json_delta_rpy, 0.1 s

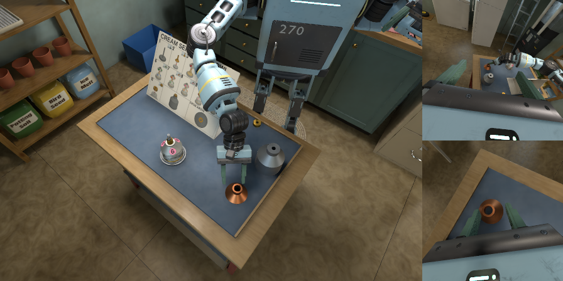R 682 -184 104, 55 13 -82, 23 -97 0, 55. L 422 185 521, 64 -66 -39, -67 -73 13, 110. Base. Camera 1064 -186 903, -55 -11 -83, -19 98 0

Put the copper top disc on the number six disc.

{"right": {"position": {"x": 2.4, "y": 5.2, "z": -1.5}}}
